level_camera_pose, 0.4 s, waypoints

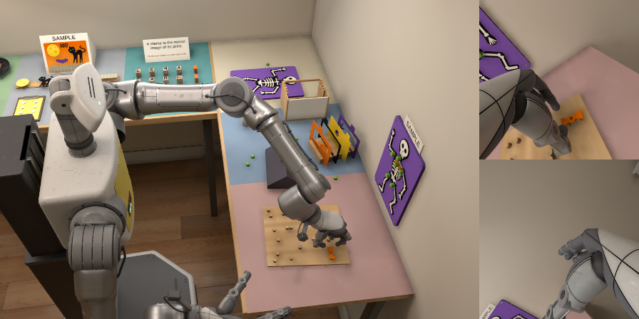R 55 938 438, 73 -3 68, 68 0 -73, 104, tips 9 -10 133, 25 112 135, 7 113 135, -11 113 131. L 273 1195 712, 7 100 -6, -99 6 -10, 15, tips 16 -28 122, 18 -73 124, 7 -47 80, -11 -44 71. Base. Camera 1233, 0 75 66, 100 0 0
R514735360573497568568500427104t500500500i500500500m500500500r500500500 L568799428507600494401506490015t500500500i500500500m500500500r500500500 B500500500

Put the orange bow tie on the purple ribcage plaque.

L569803427508599493401507490004t501492500i501508500m500500499
